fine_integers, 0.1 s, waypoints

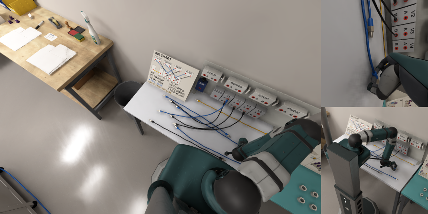R 443 -222 849, 11 -59 -80, 98 18 1, 1, tips 17 35 105, 18 59 106, 6 44 66. Base. Camera -7 205 1846, 38 22 -90, 50 -86 0
44300,-22238,84938,16578,19865,-5477,144,1748,3486,10489,1839,5897,10623,649,4362,6597,0,0,0

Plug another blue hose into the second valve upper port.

44476,-22091,86006,16146,19845,-5660,52,1916,4674,9901,2041,4738,10074,650,4467,6248,6,0,-11
